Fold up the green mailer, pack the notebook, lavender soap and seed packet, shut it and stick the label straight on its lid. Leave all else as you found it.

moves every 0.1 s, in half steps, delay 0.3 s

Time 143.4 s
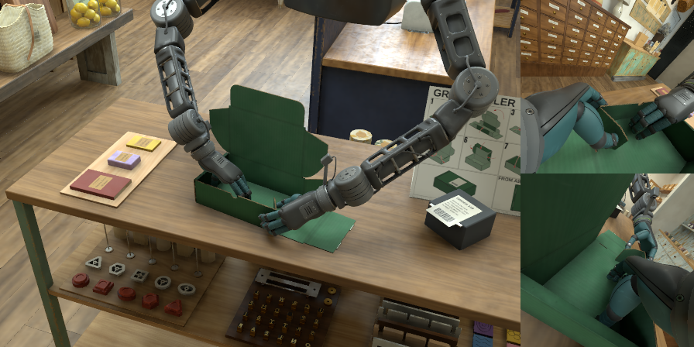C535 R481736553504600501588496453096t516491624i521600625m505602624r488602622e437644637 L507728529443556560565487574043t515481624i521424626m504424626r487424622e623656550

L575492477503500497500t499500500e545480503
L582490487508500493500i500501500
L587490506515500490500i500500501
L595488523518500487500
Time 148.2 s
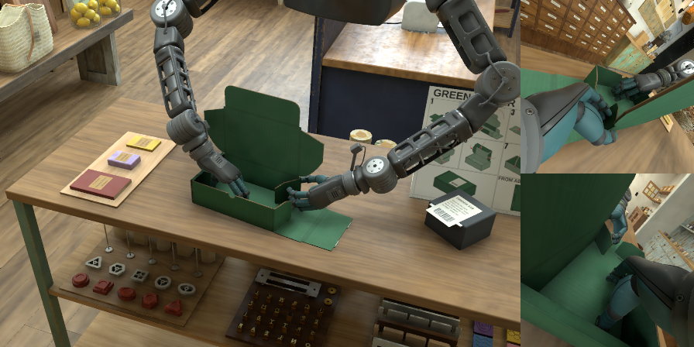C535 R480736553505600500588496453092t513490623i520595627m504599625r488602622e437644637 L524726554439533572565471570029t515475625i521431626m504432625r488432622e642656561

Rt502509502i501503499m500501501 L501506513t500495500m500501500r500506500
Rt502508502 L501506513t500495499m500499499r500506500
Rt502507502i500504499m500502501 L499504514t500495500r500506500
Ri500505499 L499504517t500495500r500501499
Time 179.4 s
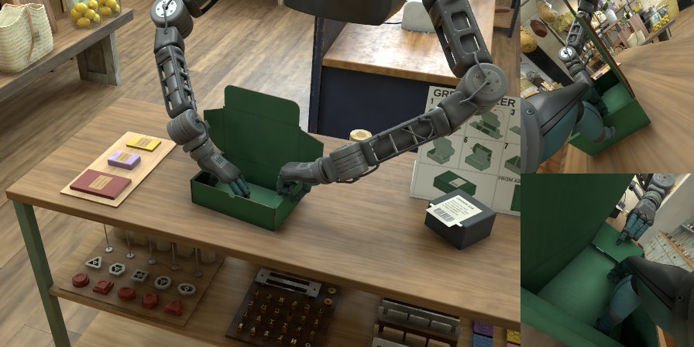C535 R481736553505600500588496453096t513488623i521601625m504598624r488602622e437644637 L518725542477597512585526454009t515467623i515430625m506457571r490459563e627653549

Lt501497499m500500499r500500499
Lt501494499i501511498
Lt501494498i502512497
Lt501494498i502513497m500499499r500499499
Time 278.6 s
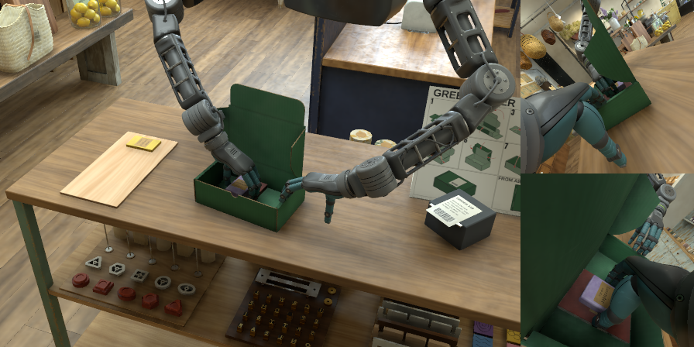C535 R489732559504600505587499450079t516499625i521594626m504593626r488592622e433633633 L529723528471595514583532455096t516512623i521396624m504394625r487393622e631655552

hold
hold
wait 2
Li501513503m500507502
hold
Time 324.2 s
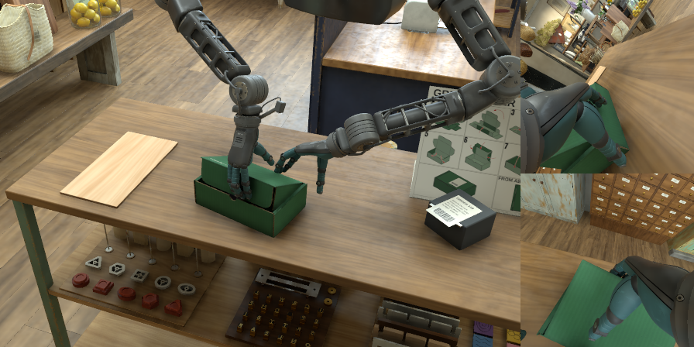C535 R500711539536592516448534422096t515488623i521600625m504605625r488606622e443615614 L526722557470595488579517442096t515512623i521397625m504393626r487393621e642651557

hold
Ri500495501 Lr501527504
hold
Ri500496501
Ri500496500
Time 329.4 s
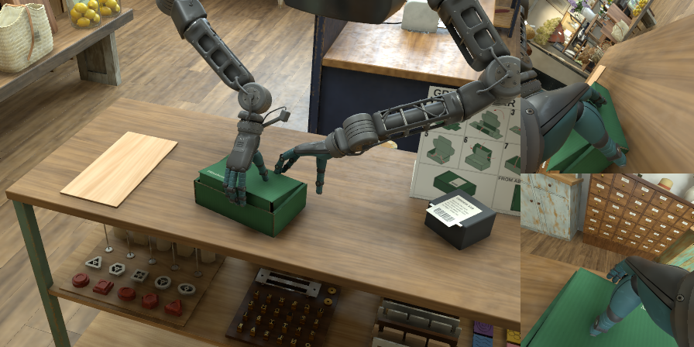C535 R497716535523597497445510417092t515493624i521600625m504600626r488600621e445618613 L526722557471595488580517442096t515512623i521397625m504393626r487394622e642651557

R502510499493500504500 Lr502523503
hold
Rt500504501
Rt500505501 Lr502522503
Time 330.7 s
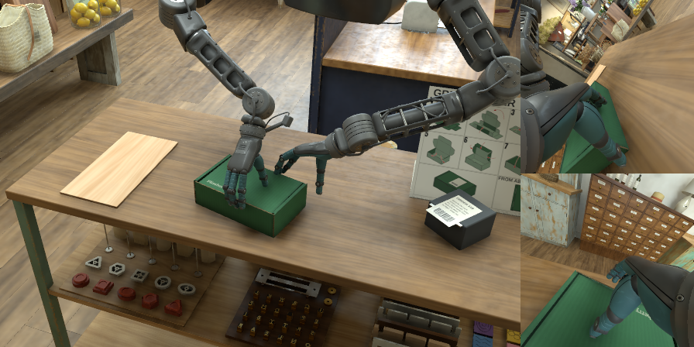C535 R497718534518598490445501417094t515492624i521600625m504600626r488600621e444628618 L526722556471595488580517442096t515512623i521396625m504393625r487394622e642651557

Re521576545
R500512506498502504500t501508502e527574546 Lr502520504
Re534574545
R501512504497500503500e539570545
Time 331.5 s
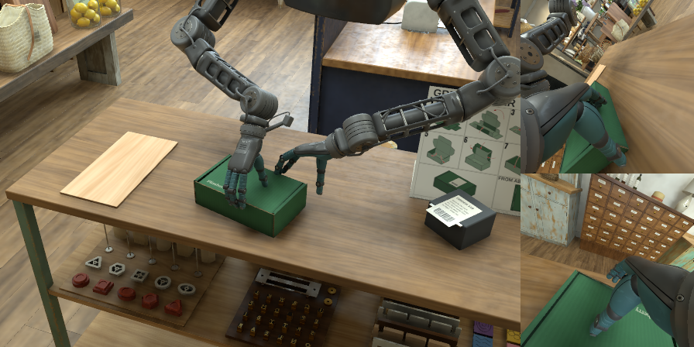C535 R497718534518598490445502417092t515494625i521600625m504600626r488600621e451658636 L526722556472595488580517443096t515512623i521396625m504393625r488393622e642652557

Rt500508500e571552536
R502514506e577546534 Lr501520503
R502514506498500504500e583540531
Rt501508501e587536527
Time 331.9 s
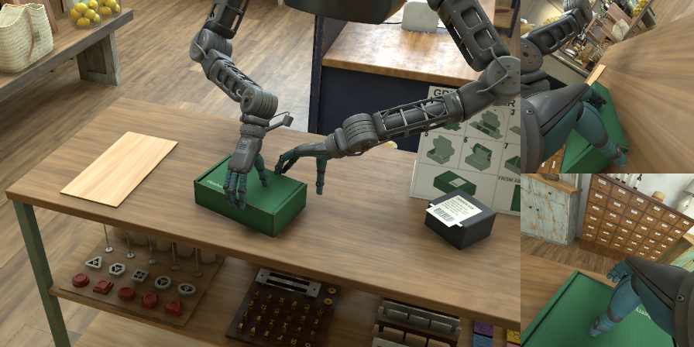C535 R497718534519598490445502417092t515493624i521600625m504600626r488600621e462670643 L526722556472595488580517443096t515512623i521396625m504393625r488393622e642651557

R501516504t501507502e585528524 Lm500501499r502520503
Re555516518
Rt501506502
hold
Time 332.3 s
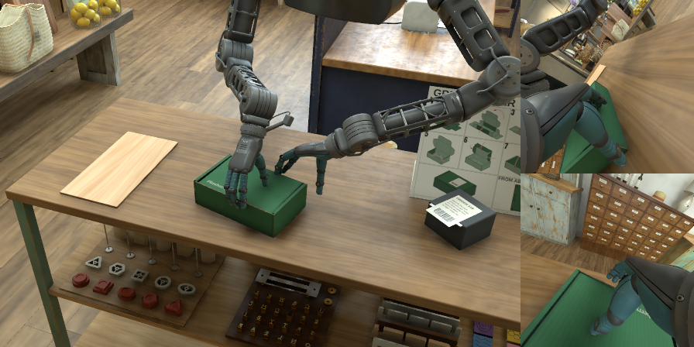C535 R497718534519598490445502417091t515494624i521600625m504600626r488600621e479678648 L526722556472595488580517443096t515512623i521396625m504394625r487394622e642652557

Lm499500501
hold
R501506504 L514516501
R500480500e486498499 L522492504m499499500
R498450494496500501500e481494493 L529464506m500499500r503519504
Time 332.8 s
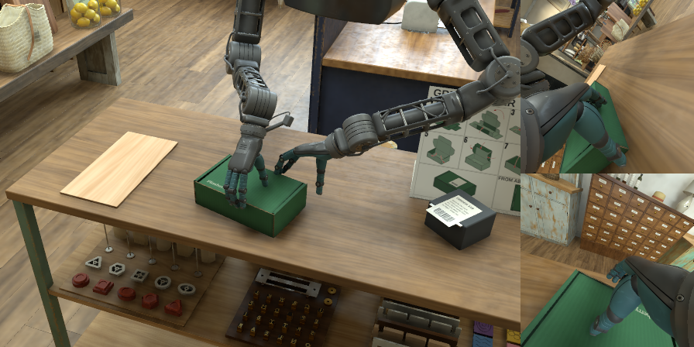C535 R496718534518598490445502417092t515494624i521600625m504600626r488600621e486679649 L526722556472595488580517443096t515512623i521396625m504394625r488394621e642651557

R495436491492498499500t499498500 L527444503
R492444494488496495500t499495499 L519432497502498496500m501500500r500490499
R492462499482490492500t499495499 L518430487505496496500r498483497
R495476504477486489500t500497499 L519426473507494496500r498483496
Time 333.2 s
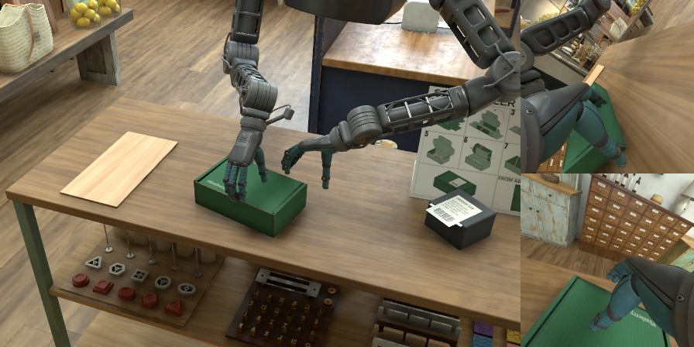C535 R496711533518598488445500417086t516500626i521600625m504600626r488600621e484679648 L530717557476596487581513443096t515512623i521396625m503394625r489412625e644649556

R495484507471486485500 L515420460510492496500
R494488505467486484500t500499500 L517416453510492496500
R494492505467484484500 L518416450510492496500
R495492507467482484500 L516416449510490496500
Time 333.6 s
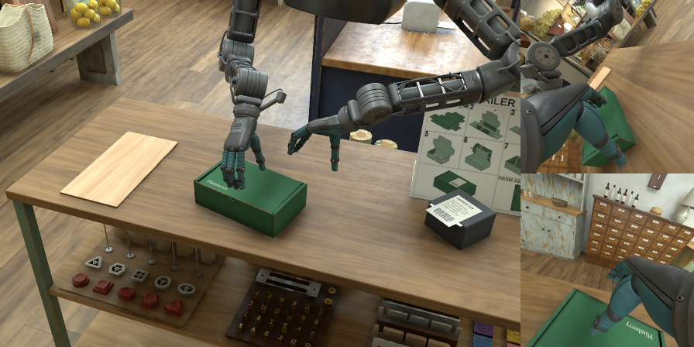C535 R495703533526594476451491413091t515494625i521600625m504600626r488600621e480679653 L534701553478597490583513446096t515512623i521396625m504394625r488396622e650640554

R492492507468482485500 L515416447512490495500
R494492505468484485500 L518416447513492497500
R495492504468484485500 L518416447511492498500
R495492504468486488500 L518418447510490496500
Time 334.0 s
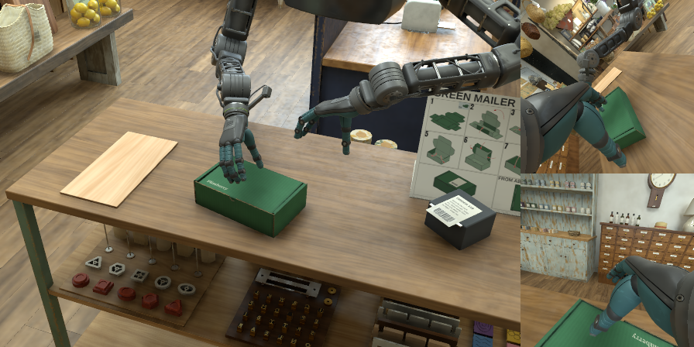C535 R494700534540582458459475412092t515493625i521600625m504600626r488600621e474680663 L538683543482598496587514453096t515512623i521396625m504394625r487394621e653631552

R495494504471490494500 L516416449510490496500
R500498503473492500500 L516426457510492496500
R507500502476494505500 L510458475
R508500501478498511500
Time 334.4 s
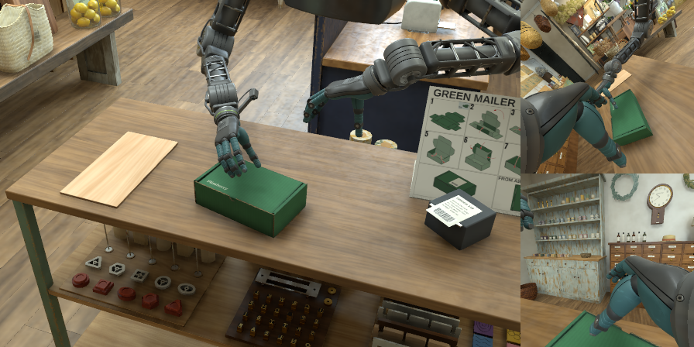C535 R494697534552566446466458416092t515494625i521600625m504600626r488600621e463677669 L542665531485599503591515461096t515512623i521396625m504394625r487394621e654625550

R511502501479502518500
R516506500480506523500
R519508497484510527500 L500502500
R520508496484514530500
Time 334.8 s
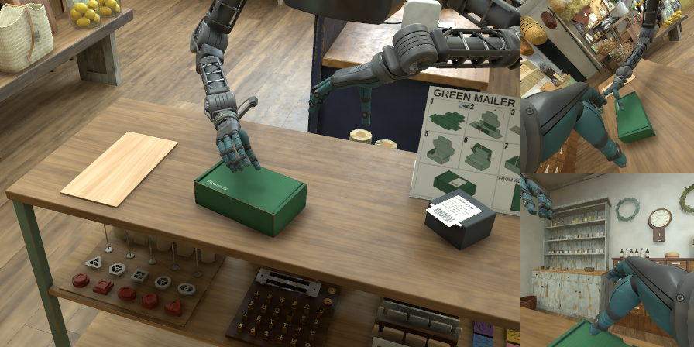C535 R495697534549559436471441424092t515494625i521600625m504600626r488600621e458674670 L544657527486599506592515464096t515512623i521396625m504394625r487394621e653623548

R521508497484514533500
R520510499485514534500
R519510497484514533500
R520510496484514533500
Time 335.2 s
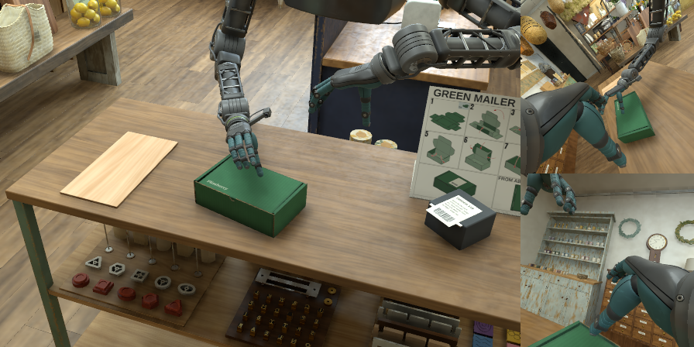C535 R498698533531558425480427435092t515494625i521600625m504600626r488600621e472680673 L544657527486599506592515464096t515512623i521396625m504394625r487394621e653623548

R520510496484514533500
R517510495487512527500
R509506498493508517500
hold
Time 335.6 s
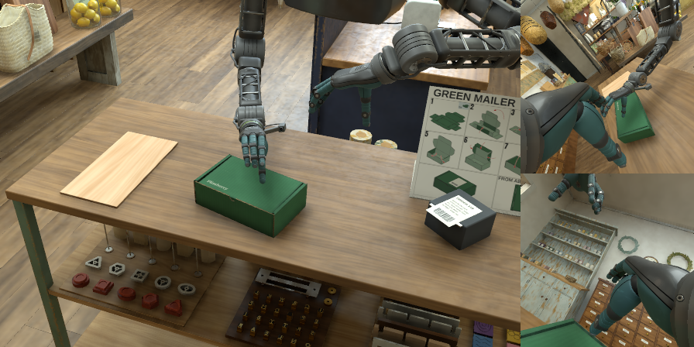C535 R501700532508554416493416446092t515494625i521600625m504600626r488600621e489684674 L544657527486599506592515464096t515512623i521396625m504394625r487394621e653623548

hold
hold
hold
hold
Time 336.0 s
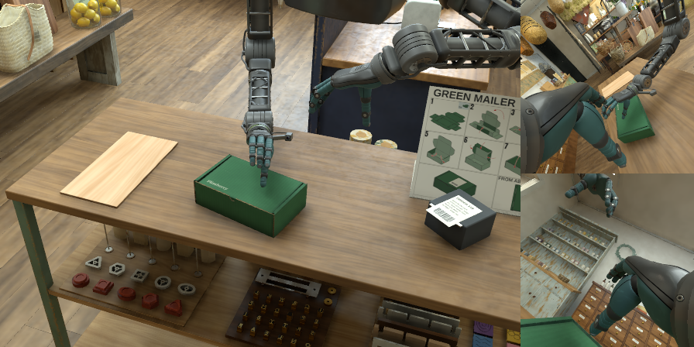C535 R502701532499550413500413450092t515494625i521600625m504600626r488600621e498684673 L544657527486599506592515464096t515512623i521396625m504394625r487394621e653623548

R500498500
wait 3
Ri499500500m500497500
Rt500498500i498502500m500478496r500488500
Rt500496499i496504499m500458481r500461491
Rt500495499i495504499m501451459r501445467
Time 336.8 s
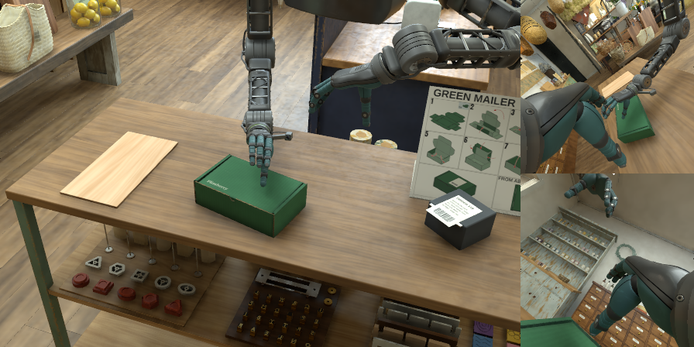C535 R502700532499550413500413450092t515494625i521600625m504600626r488600621e498684674 L544657527486599506592515464096t515512623i521396625m504394625r487394621e653623548

Rt500496499i496503499m502465455r502454452
Rm502485468r502477458
hold
Rr501499492
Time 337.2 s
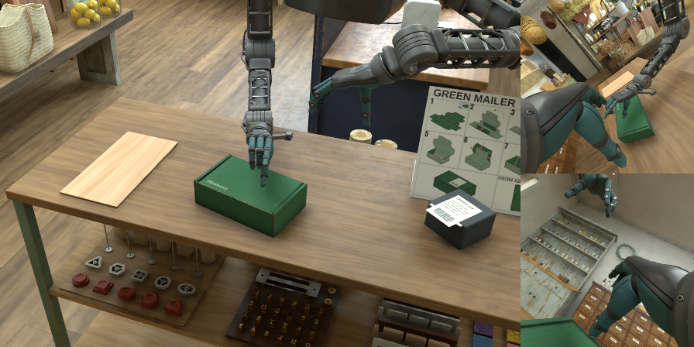C535 R502701532499550414500413450073t515490624i517605624m505551597r489552602e498684674 L544657527486599506592515464096t515512623i521396625m504394625r487394621e653623548

Rm500500499r500501495
Rr500501496 B499500504
B497499514
B495499528
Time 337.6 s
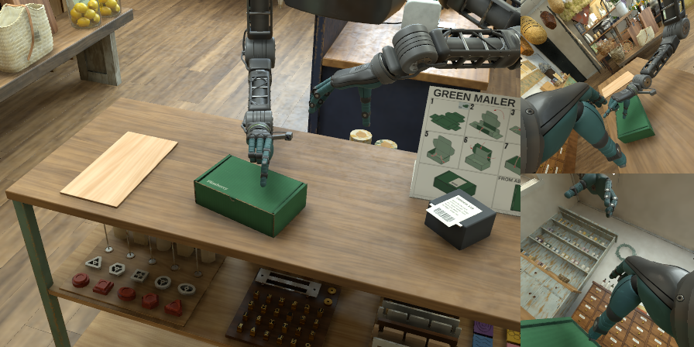C535 R502701532499550414500413450071t515488623i516605624m506544575r490539569e498684674 L544657527486599506592515464096t515512623i521396625m504394625r487394621e653623548

B493499541
B491498551
B489498560
B487499568
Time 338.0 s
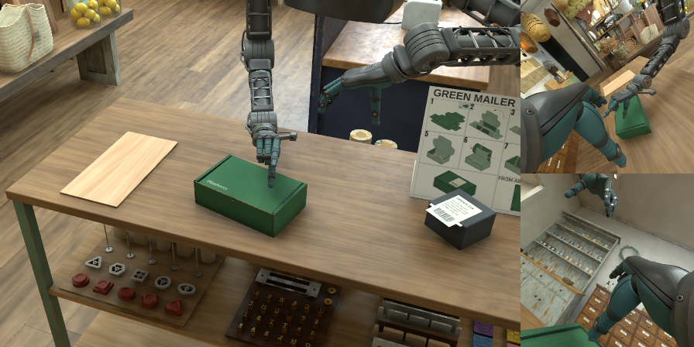C535 R509701530504550414503414450072t515488623i516605624m506544575r490540566e497684672 L551657528485599505594515469096t515512623i521396625m504394625r487394621e657623553

B486500573
B485500576
B485500576
B486502574
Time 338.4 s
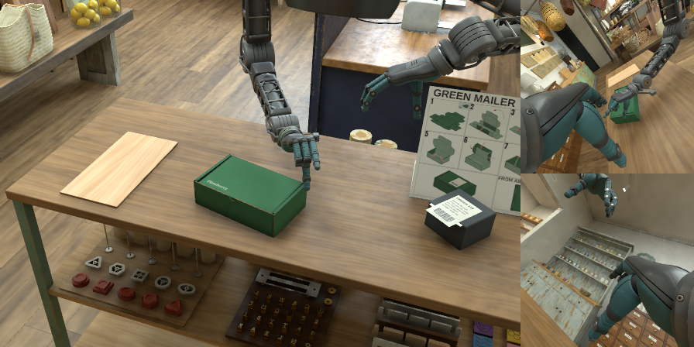C535 R535701528520550416512413451072t515488623i516605624m506544575r490540566e496684666 L576657534485599502598515487096t515512623i521396625m504394625r487394621e674623577

B488503569
B489502562
B490502553
R497500500 B492503542
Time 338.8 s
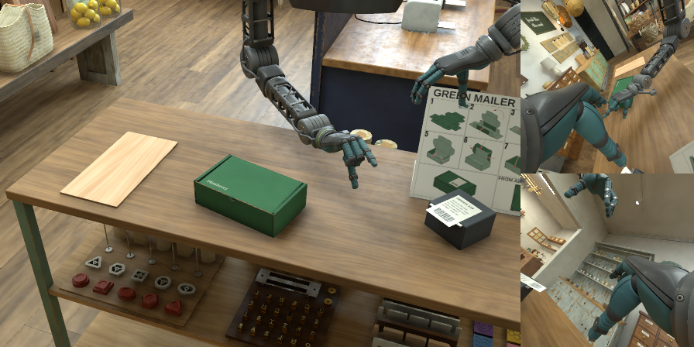C535 R566701533538550422522414455071t515488623i516605624m506544575r490540566e498684658 L605657548485599499598515510096t515512623i521396625m504394625r487394621e691623612

B495503530
B497501518
hold
hold
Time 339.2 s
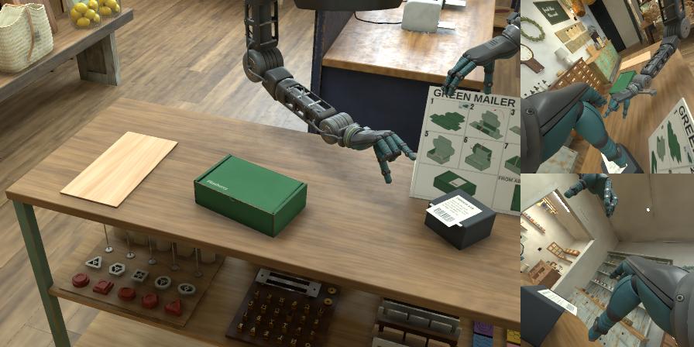C535 R587701539549550429529413459071t515488623i516605624m506544575r490540566e500684653 L623657560485599496596515524096t515512623i521396625m504394625r487394621e699623639

hold
hold
hold
hold
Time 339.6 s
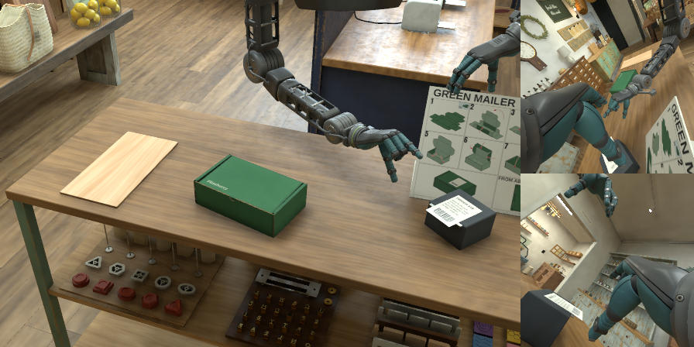C535 R589700540551550430530414460071t515488623i516605624m506544575r490540566e501684651 L625657561485599496595515526096t515512623i521396625m504394625r487394621e700623644

hold
R508524491499500498500t500509501i500491501
R514550483496498495500t500512501i500488501
R518560479493498495500t500513501i500487501
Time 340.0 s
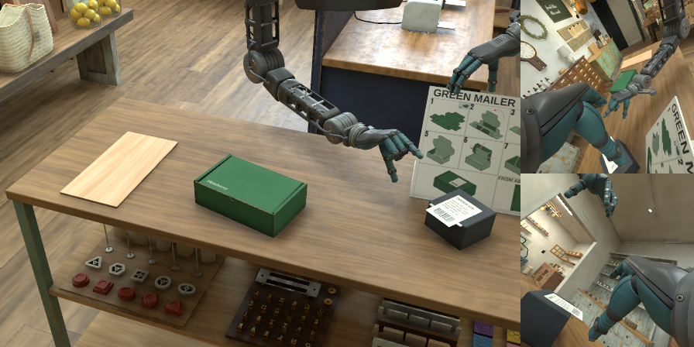C535 R589700540551550430530413460071t515488623i516605624m506544575r490540566e501684651 L625657561485599496595515526096t515512623i521396625m504394625r487394621e700623644

R515556481495498497500t500513500i500488500
R511534491t500513500i500488500
R505512496499500498500t500513500i500489500
R500502500t500512500i500488500
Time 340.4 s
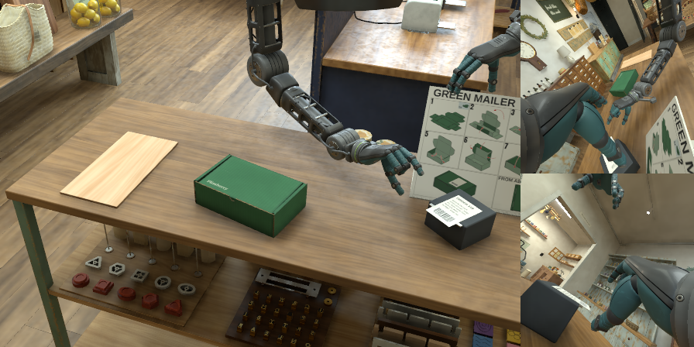C535 R592710536553546429528411463052t515500624i516592625m506544575r490540566e504684645 L625657561485599496595515526096t515512623i521396625m504394625r487394621e700623644

Rt500511500i500488500
Rt500509500i500490500
Rt500508500
Rt500502499i500495499m500500499
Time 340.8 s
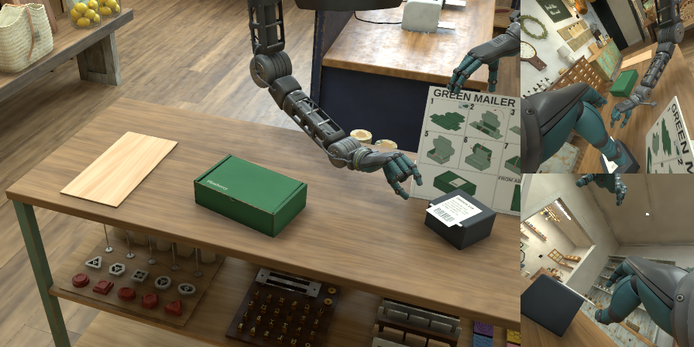C535 R594713536554545429527411464030t515516624i516577626m506544575r490540566e506683642 L625657561485599496595515526096t515512623i521396625m504394625r487394621e700623644

Rt501513497i501484496m500500497r500500498
R502502499t500503499i500495499m500500499r500500499
R512516487t500500501i499504501m500500501r500500501e508496472
R522530473499500498500r500500501e516490446
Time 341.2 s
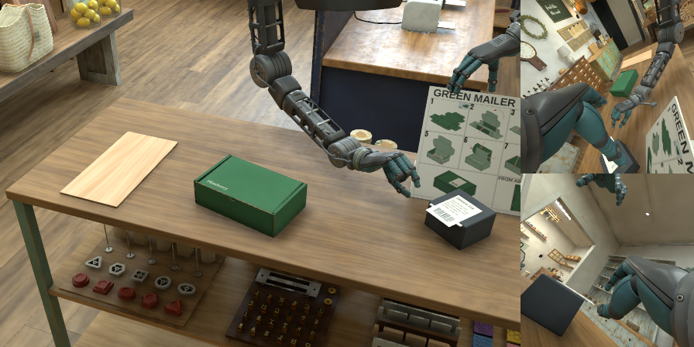C535 R593713536553545429527411464017t515524624i516568625m506544574r490540566e506683642 L625657561485599496595515526096t515512623i521396625m504394625r487394621e700623644

R524528466r500500501e523486438
R523520469499500498500e524484445
R520510472e520484450
R518504471e517484456
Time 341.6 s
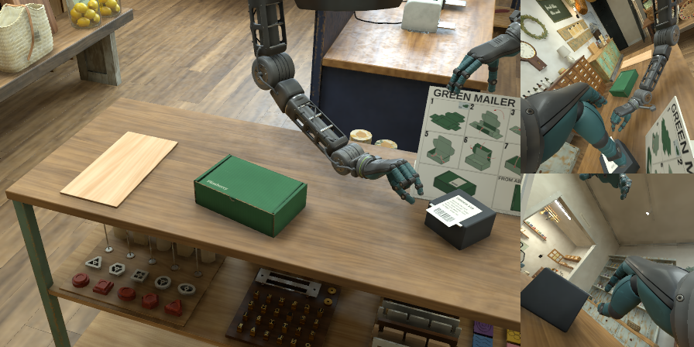C535 R597718532554544428526410464015t515525624i515568625m506544574r490540566e508682636 L625657561485599496595515526096t515512623i521396625m504394625r487394621e700623644

R518500471e518482457
R516500473e518482460
R511500482
hold
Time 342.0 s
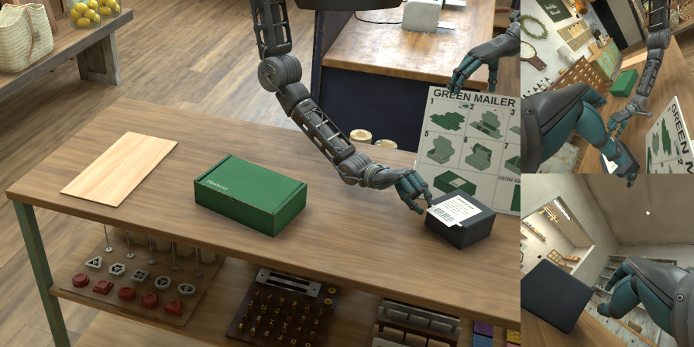C535 R601720526554544428526410465016t515525625i515569625m506544575r490540566e512679625 L625657561485599496595515526096t515512623i521396625m504394625r487394621e700623644

hold
hold
Rt500506500i500495500
hold
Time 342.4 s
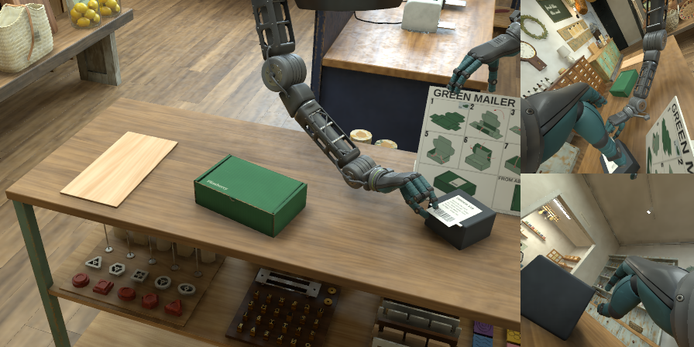C535 R603719523554544428526410465016t515525625i515569625m506544575r490540566e515676619 L625657561485599496595515526096t515512623i521396625m504394625r487394621e700623644

Rt500506500i500494500
Rt500505500i501494500
Rt500505500i501494500
Rt500505500i501494500
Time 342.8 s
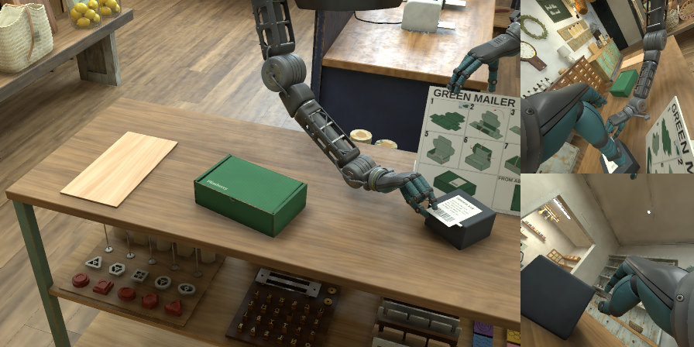C535 R603719523554544428526410465010t515530625i515565626m506544574r490540566e515676620 L625657561485599496595515526096t515512623i521396625m504394625r487394621e700623644

Rt500505500i501494500
Rt499505500i500494500
Rt499505500i500494500
Rt500505500
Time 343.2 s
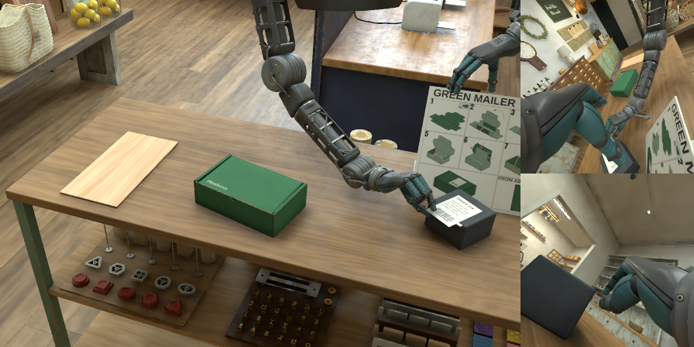C535 R603719523554544428526410465001t515535625i516558626m506544575r490540566e515676620 L625657561485599496595515526096t515512623i521396625m504394625r487394621e700623644

Rt501502499
Rt501506497i501492497m500500498r500500499
Rt501510496i502488495m500500497r500500497
Rt501511496i502487495
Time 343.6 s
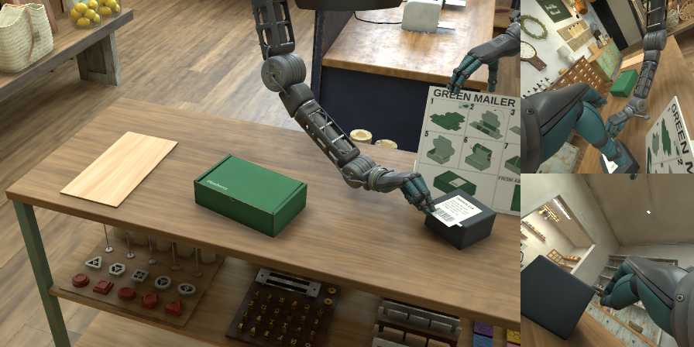C535 R603719523554544428526410465000t515539625i516554626m506544575r490540566e515676620 L625657561485599496595515526096t515512623i521396625m504394625r487394621e700623644

Ri502488495m500500497r500500497
Rm500500497r500500497
Rm500500497
Rm500500497r500500497
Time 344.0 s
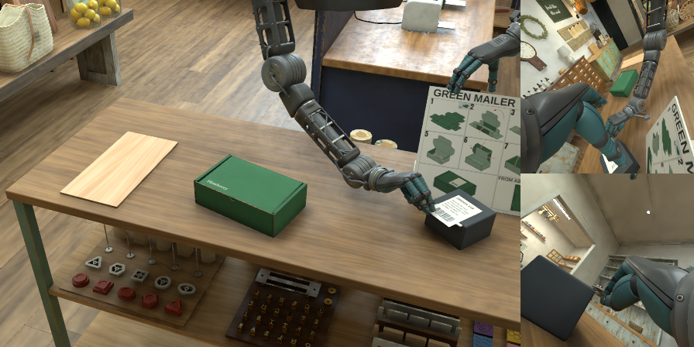C535 R603719523554544428526410465000t515541624i516553626m506544572r490540563e515676620 L625657561485599496595515526096t515512623i521396625m504394625r487394621e700623644

Rm500500497r500501497
Rm500500497
Rm500500497r500501497
hold
Rt501509497m500500497r500501498
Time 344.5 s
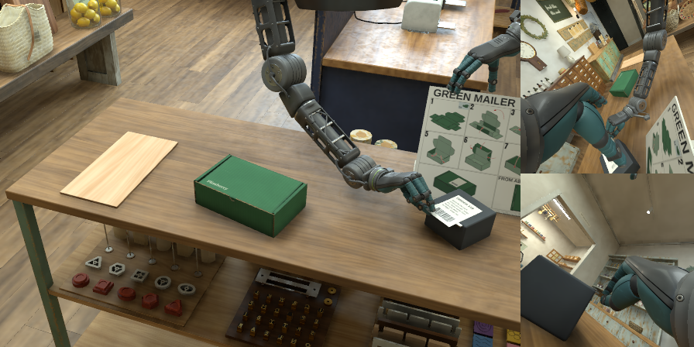C535 R603719523554544428526410465000t515541624i516553625m506544567r490541559e515676620 L625657561485599496595515526096t515512623i521396625m504394625r487394621e700623644

hold
hold
hold
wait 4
R498488501
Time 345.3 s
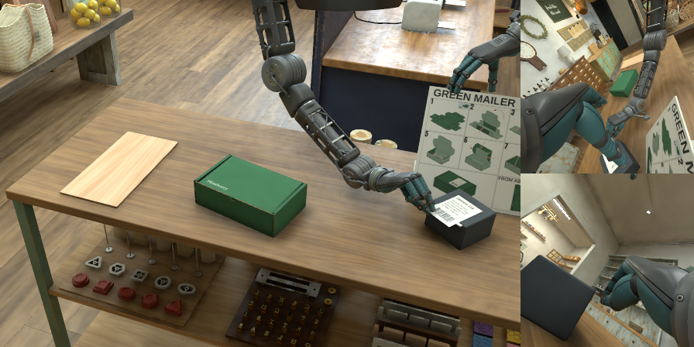C535 R603719523554544428526410465000t515541624i516553625m507544563r490542556e515676620 L625657561485599496595515526096t515512623i521396625m504394625r487394621e700623644

R498472501e474506504
R498462501e467506502
R497458500498500501500e469508504
R498452501497500500500e474508510
R501444502
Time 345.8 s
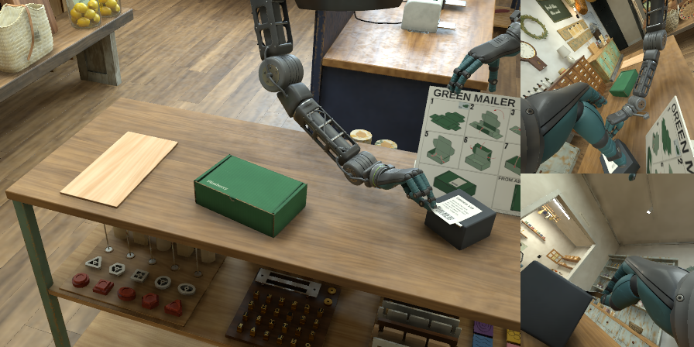C535 R603716523554544428526410465000t515541624i517552625m507544563r490542556e513677620 L626657561485599496595515526096t515512623i521396625m504394625r487394621e700623644

R500442500497500497500
R500440500497500497500
R503440500497500497500
R500444500497500497500
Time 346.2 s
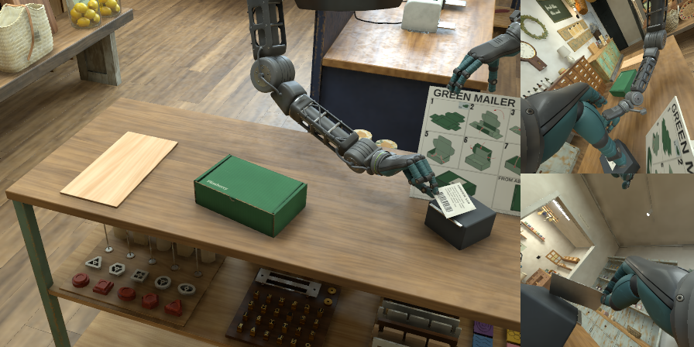C535 R603705523554543428526410466000t515541624i517552625m507544563r490542556e507678622 L625657561485599496595515526096t515512623i521396625m504394625r487394621e700623644

R500464500
hold
hold
hold
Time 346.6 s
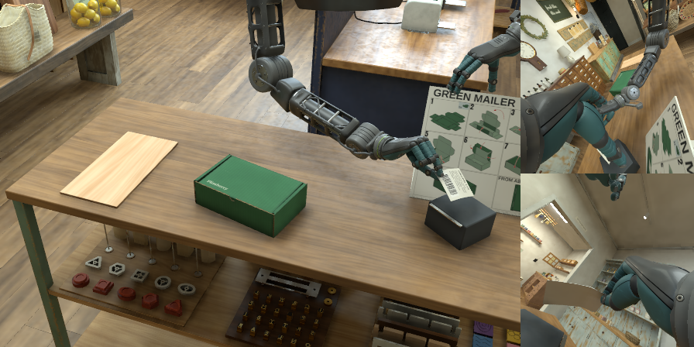C535 R603693523555541427524409467000t515541624i517552625m507544563r490542556e506680626 L625657561485599496595515526096t515512623i521396625m504394625r487394621e700623644

B501500496
B504499484
B509496468
B513494453
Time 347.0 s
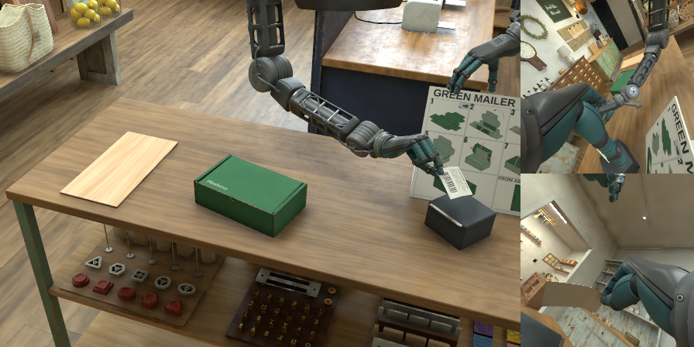C535 R603692523555541427524409467000t515541624i517552625m507544563r490542556e506680626 L625657561485599496595515526096t515512623i521396625m504394625r487394621e700623644

B516494442
B518494435
B519494432
B519495433
